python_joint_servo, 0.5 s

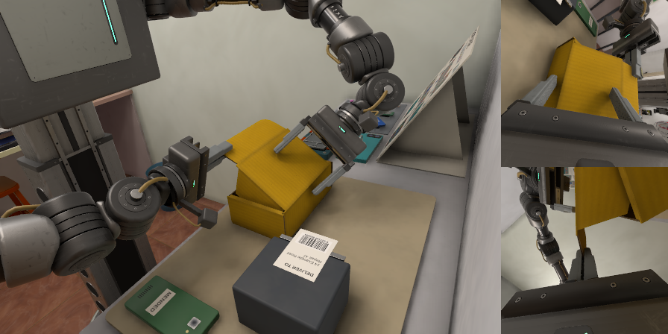R joints 51 34 -93 112 4 10 -20, 404 57 158, 5 100 0, -35 2 -94, 2. L joints 89 24 -129 69 -22 67 -93, 522 129 104, -50 -69 -52, -74 4 67, 99. Torso joints 752. Base. Camera 759 -339 404, -53 70 -48, 83 55 -11
right.servo_j([0.882, 0.594, -1.615, 1.947, 0.072, 0.182, -0.345])
right.gripper.move(0.002)
left.servo_j([1.553, 0.417, -2.255, 1.198, -0.379, 1.177, -1.623])
left.gripper.move(0.099)
torso.move(0.752)
base.move(0.000, 0.000, 0.000)

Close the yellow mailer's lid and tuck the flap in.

right.servo_j([0.881, 0.574, -1.686, 1.879, 0.139, 0.232, -1.003])
right.gripper.move(0.001)
left.servo_j([1.550, 0.415, -2.255, 1.199, -0.381, 1.179, -1.620])
